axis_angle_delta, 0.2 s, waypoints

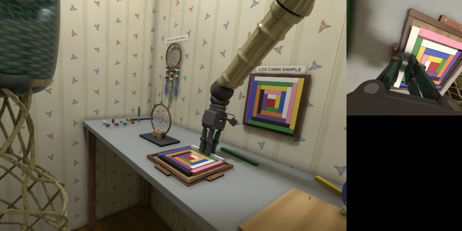R 573 -373 40, -17 7 -98, -93 30 18, 15. Camera -91 -620 289, 83 52 -18, 54 -84 8

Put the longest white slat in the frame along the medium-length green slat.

position: 0.2 -0.1 -0.4; rotation: 0.37 0.93 0.00 3.8; gripper: 0.0
